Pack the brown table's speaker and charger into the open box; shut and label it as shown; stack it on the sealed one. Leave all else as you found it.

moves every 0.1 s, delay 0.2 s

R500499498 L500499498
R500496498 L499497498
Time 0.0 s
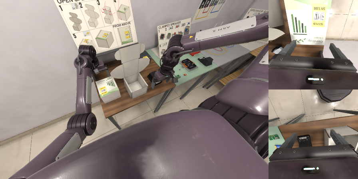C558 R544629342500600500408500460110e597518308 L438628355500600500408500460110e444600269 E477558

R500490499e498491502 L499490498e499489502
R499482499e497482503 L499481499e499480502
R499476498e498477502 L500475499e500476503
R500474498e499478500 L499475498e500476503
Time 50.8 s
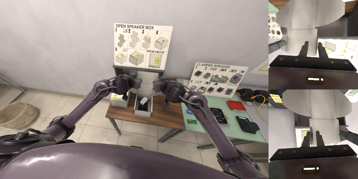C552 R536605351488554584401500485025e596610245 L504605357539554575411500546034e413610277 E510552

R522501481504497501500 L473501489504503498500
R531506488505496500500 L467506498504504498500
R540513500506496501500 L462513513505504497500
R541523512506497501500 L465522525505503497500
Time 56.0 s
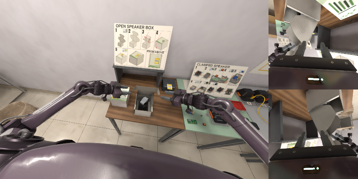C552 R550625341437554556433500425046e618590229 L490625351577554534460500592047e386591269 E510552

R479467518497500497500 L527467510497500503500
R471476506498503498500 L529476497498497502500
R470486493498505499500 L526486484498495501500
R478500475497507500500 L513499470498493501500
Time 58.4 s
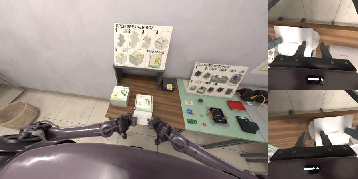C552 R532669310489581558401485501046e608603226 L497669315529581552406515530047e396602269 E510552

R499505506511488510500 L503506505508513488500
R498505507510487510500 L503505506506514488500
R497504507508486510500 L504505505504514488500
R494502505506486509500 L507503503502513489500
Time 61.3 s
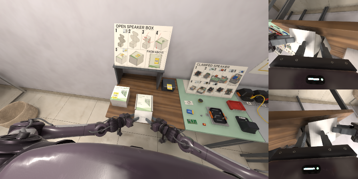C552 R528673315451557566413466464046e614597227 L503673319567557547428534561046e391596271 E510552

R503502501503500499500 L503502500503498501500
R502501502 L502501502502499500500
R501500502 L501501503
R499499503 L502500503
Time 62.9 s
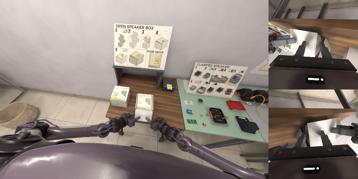C552 R528674318451555568413469463046e612598227 L505674321566555551427532561046e394599270 E510552

R501500501 L498500502
R502500502 L498501502
R503501502500501500500 L498501503501499501500
R503502502 L498502503
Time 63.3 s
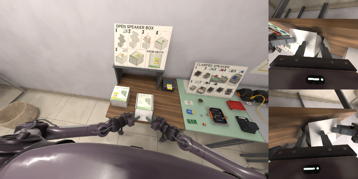C552 R529674318451555568413469462046e613598228 L504674322566554551427532561046e393599271 E510552

R502502502500501499500 L499502503500499501500
L499502502
hold
hold
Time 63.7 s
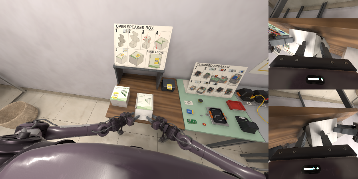C552 R530675320452555568412469463046e612598228 L504675323565555552426531560046e394599271 E510552

hold
hold
hold
R500500499
L500499499
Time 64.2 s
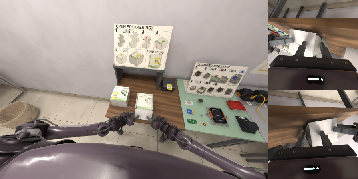C552 R530675319452555568412469463046e612598228 L504675323565555552426531560046e394599271 E510552

R500499498 L500499498499499500500
R499498497499499501500 L500498497
R499498496498499501500 L500498496499500500500
R500498495498499500500 L500498495498500501500e499497504
R500498495498499500500 L499498495
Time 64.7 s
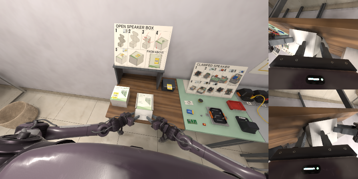C552 R530675319452555568412469463046e613598228 L504674322565556552426531559046e394599270 E510552

R499498496498499501500 L500498496498500500495
L501499496498502498500
R499499498 L501500497499504497500
L500500499499504497500
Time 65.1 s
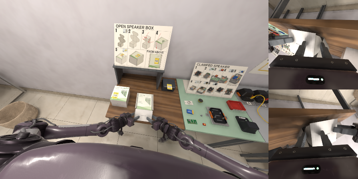C552 R530674317450557565413467463046e614597228 L503674321564558551425532558046e393598271 E510552

R499499499499500500500 L501500499499505497500
L501500499499505497500
L501500499499504498500
L500499499
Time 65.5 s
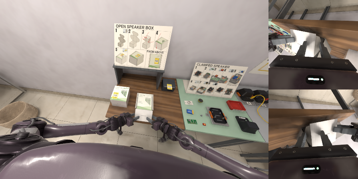C552 R530674317450558565413466463046e614596228 L504674320570555545431537562041e392597272 E510552

L500499499
hold
hold
hold
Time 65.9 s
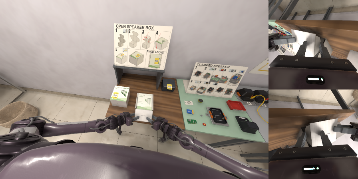C552 R530674317450558565413466463046e614596228 L504674320572555542433538564041e392596272 E510552

R500500499501499501500 L501500500501500499500
R500501500502499501500 L501500500502500499500
R499501501503498501500 L500501501503500500500
R499501502504497501500 L500501501504500500500
R500501502503498501500 L500501502
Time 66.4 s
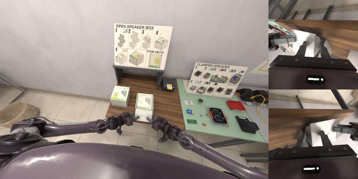C552 R530674317449556565414466462046e614596228 L504674321573553544434538565041e392596272 E510552

R500500502502499501500 L500501502501500500500
R500500503 L500500503
R500500503 L500499503
R498499502500501499500 L502499502
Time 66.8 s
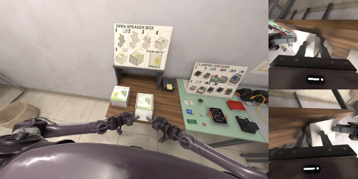C552 R530675318446553566416466458046e613597228 L504675322573552545434536566041e393597272 E510552

R497499501499503498500 L504499501
R495499500499504497500 L504499500501499500500
R495499500500504497500 L504499499501498501500
R496499500 L503500499
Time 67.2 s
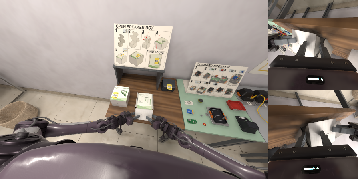C552 R529674320449554567414468461046e613598228 L505674323573552545434535566041e393598272 E510552

R498499500500501500500
R501500500 L500500500
R502500500 L498500501500501499500
R503500500500499500500 L497500502
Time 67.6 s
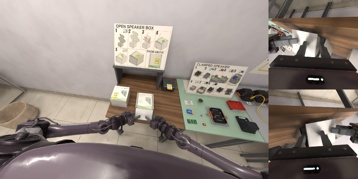C552 R528674320452555568412469463046e611600228 L506674323571552547432534565041e394599272 E510552

R504500501500498501500 L496500502500501500500
R504500501
R503500501 L497500501500500500500
R502500501 L498500501
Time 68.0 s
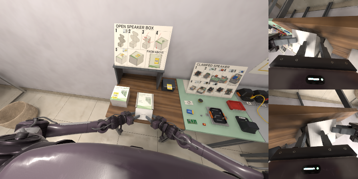C552 R529674320450555567413468462046e612599229 L505674324573551546434535566041e394598273 E510552

R502500501 L498500502
R503501502 L499501502
R503502502 L499501503
R502502502 L498502503500499501500
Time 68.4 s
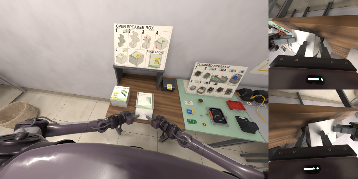C552 R530675321450555567413468462046e612598229 L504675324573551546434535566041e393598273 E510552

R501501502 L499501502
R501501501500501499500 L499501501
hold
hold
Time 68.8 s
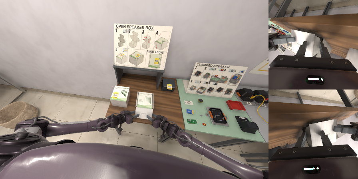C552 R531675322450554567413468462047e612599229 L504675326572551546433535566041e394598273 E510552

R500500499500500500500 L500500499500499500500
hold
R499499498500499500500 L500499498500498501500
R499498497 L500498497500498501493
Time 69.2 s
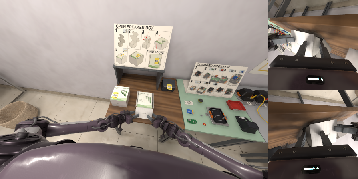C552 R531675322451555568413469462046e612599229 L504675326572551547433535565041e394598273 E510552

L501498497500501499500
L501498498500504498500
L501499499499505497500
R499499499 L501500499499505497500
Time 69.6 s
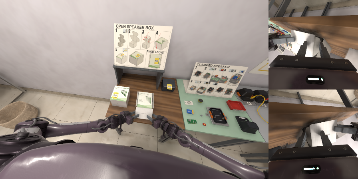C552 R531675321450555567413469461046e612598229 L504675325572551546433535565034e393598272 E510552

L501500499499505497500
L500499499499505497500
L500499499500503498500
L500499499500501499503
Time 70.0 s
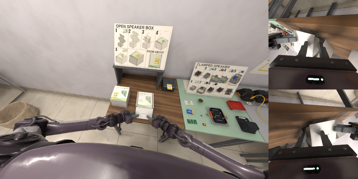C552 R531675321450555567413469461046e612598229 L504675325578549540440539569034e393597273 E510552

hold
hold
hold
hold
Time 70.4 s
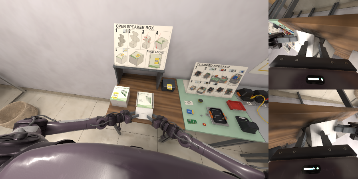C552 R531675321450555567413469461046e612598229 L504675324579548538442540570037e393597274 E510552

hold
R500500500500499501500 L501500500501500500500
R499500500501498501500
R500500500501498501500 L501500499502500500500
R499500500502498501500 L500500500
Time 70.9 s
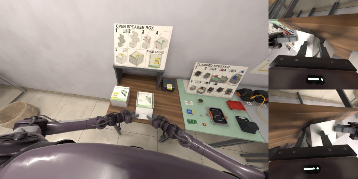C552 R531675321449554567414468461046e612598229 L504675325579547539441540571037e393597274 E510552

R500500501 L500501500502501500497
R500501501502499500500 L501500501503501499500
R500500501503500500500 L501500501502500499509
R499500501 L501500500502500500500
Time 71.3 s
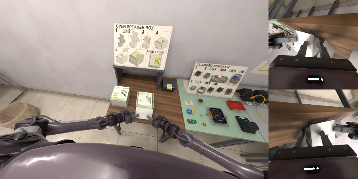C552 R531675322447552567415468458046e612598229 L505675325579546540442538572037e393597274 E510552

R499500500502501499500 L500500500502500500500
R499500500502501499500 L500500500502500500500
R499500500502501499500 L500500501502500500500
R499500501502501499500 L501500500502500499500
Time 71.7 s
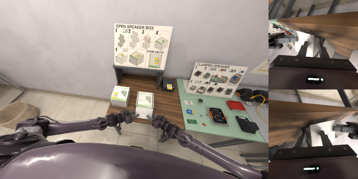C552 R530675322448550569415470457046e611599229 L505675326580545541442536573036e394598274 E510552

L501500500502500499500
R499500501502501499500 L501500500502500500500
L501500501502500500500
R499501501502501499500
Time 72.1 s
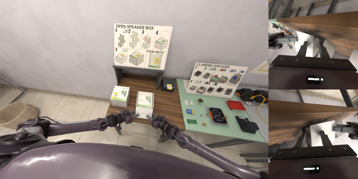C552 R530675323449549571414472457046e611600229 L505675326580543542442534574037e395599273 E510552

L501500501502500500500
R499501501502500499500 L501501501502500500500
R500501501502500499500 L501500501502500500500
hold
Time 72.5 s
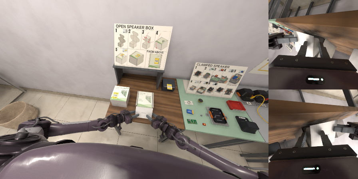C552 R530675323450547573413474458046e610601228 L505676327580541544442532575037e395599273 E510552

hold
L500500500
L500500500501499500500
R500501500 L500500500501498501500
R500501501500501500500 L500501500500498501500
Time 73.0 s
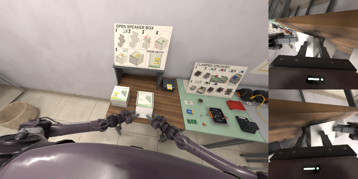C552 R530676324451546574413475457046e610601228 L505676327580541544442531576037e395600273 E510552

L500501501500499501500
R500501501500501499500 L500501501500499501500e501500504
Re500501504 L500501501500498501500
R500502500500501499500 L500501501
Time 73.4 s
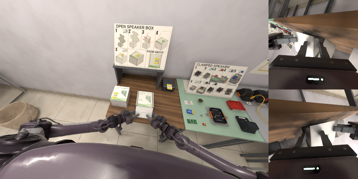C552 R530676324451546574413475458046e609602228 L505676327579541546440530574037e396600273 E510552

R501502501500502499500 L500501501500499501500
hold
R501502501499501498500 L500501501500499501500
R501502501499501498500 L500501501500498501500
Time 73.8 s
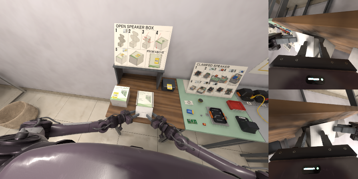C552 R530675324452546575412476459046e609602229 L505676328577542548439530573037e396600273 E510552

L500502501
R501502501500502499500 L500502501501499501500
R501502502500502498500 L500502501501499502500
L500502501500498502500
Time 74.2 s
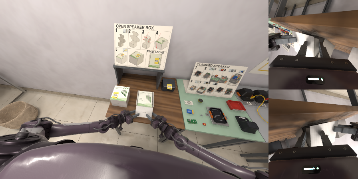C552 R531676325454547575411476460046e609602229 L505676328576542549438529572037e396600273 E510552

R501502501499502499500 L500501501
hold
R500501500500501499500
hold
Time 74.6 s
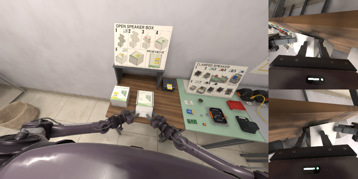C552 R531676325456547576410477462046e608602229 L505676328575543550436528571037e396601273 E510552

hold
hold
L500500500500499501500
R500501500499499500500 L500500499500498501500
R500501499500498500500 L500500499500498501500
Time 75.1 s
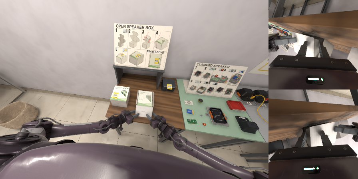C552 R531676325457547577410478463046e608603229 L505676328575543551436528571037e396601273 E510552

R500501499500498500500 L500499499
R500501499500499501500 L499499499500499501500
R500500499500499501500
hold
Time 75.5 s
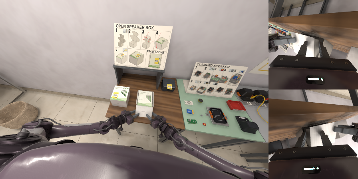C552 R531676325454547576411477460046e609602229 L505676328573544552434527570036e396601272 E510552

hold
hold
hold
R500500500
R500500501 L500500500
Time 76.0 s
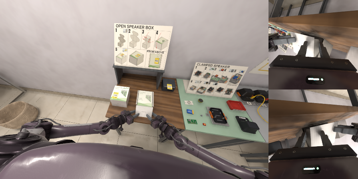C552 R531676325453547575412477460046e609602229 L505676328572545553433527569037e396601272 E510552

R500500501 L501501500
R500500501 L501500501
R500500501
R500501502 L501501501
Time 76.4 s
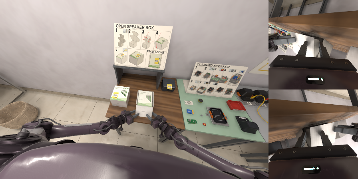C552 R531676325453547575412477460046e609602229 L505676328572545553433527569037e396601272 E510552

L501501501
R500501501
R500501501 L501501501
R500501502
L500501501
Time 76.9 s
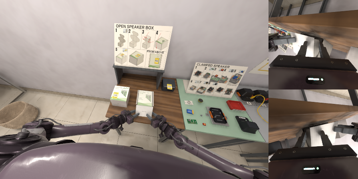C552 R531676326453546575412476460046e609602230 L505676329573544553433527569037e397601273 E510552

R499502501 L500501501
hold
hold
L501501500500501500500
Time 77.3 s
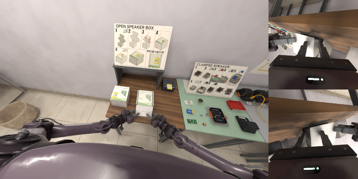C552 R531677326453546575412476459046e608603230 L505677330573544553433527569037e397601273 E510552

hold
L501501500500502499500
R500502501 L501501501500502499500
R500502501499499500500 L501501501500502500500
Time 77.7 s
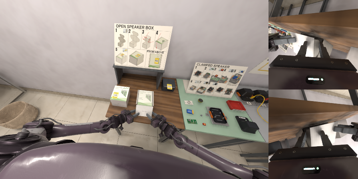C552 R531677327453546575412476459046e608603230 L505677330573544552434527570037e397601273 E510552

R500502501 L501501501500502500500
R500502501
L501501500499501499500
R500502500 L501501500
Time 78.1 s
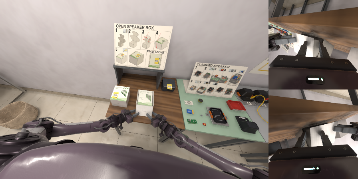C552 R531677327452546575412476459046e609602230 L505677330575543550436528572037e397601273 E510552

R500502501500499500500 L501501501500501500500
L501501501500501500500
R500503501
L501501501500501500500
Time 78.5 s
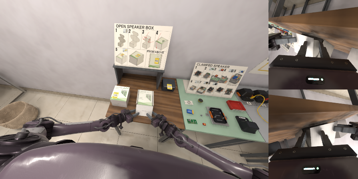C552 R531677327451545574413475458047e609602231 L505677331576542549438529573037e397601274 E510552

R499503501499499500500 L501502501500502500500
hold
hold
L501501499499500500500
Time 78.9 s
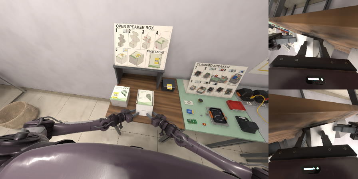C552 R531677328450545574413475457047e609602231 L505677331577541548439529574037e397601275 E510552

hold
hold
R499502499499501499500
R499501498499502498500 L501500499
R499501498500502498500 L501500498
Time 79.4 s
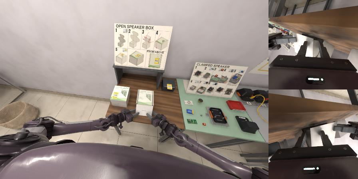C552 R531677328450545574413475457047e609602231 L505677331577542548439529573037e397601274 E510552

R499501498500502498500
R499501497499502498500 L501499498500501500500
R499500497 L501499497
hold
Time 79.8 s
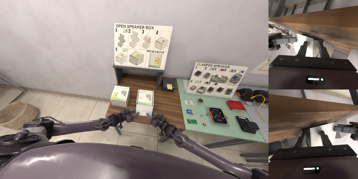C552 R531677327453546575412477459046e608603230 L505677331577542548439529573037e397601274 E510552

R500499499500501500500
hold
hold
hold
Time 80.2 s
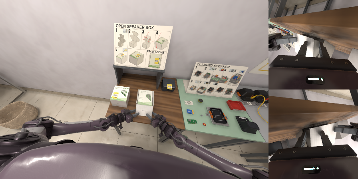C552 R531677326455547576411477461046e608603229 L505677330578542547439530574037e397601274 E510552

R500500499500501499500
hold
R500499499500502499500 L500500499500499500500
R500499499500502499500
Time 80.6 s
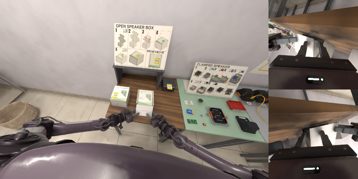C552 R531677326456548576410478462046e608603229 L505677330578542547439530574036e397601274 E510552

R499500499500502499500 L500499499
R500500500 L500499500
hold
R500500500 L500500501
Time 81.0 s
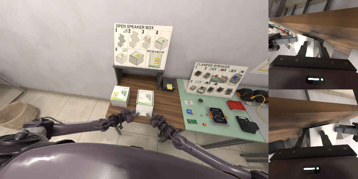C552 R531677326459548577409479465046e607604229 L505677330577542548439530573036e397601274 E510552

R500500501 L500500501
R500500501 L500500501
R500500501 L500500501
R500501502 L500500501
